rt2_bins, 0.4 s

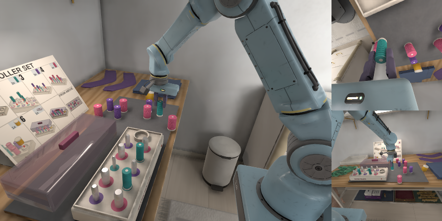R 504 -257 164, 0 0 -100, 99 -12 0, 23. Base. Camera 364 413 523, 13 -86 -50, -98 -19 7

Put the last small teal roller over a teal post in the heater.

0 148 197 136 129 128 77 251 128 128 128
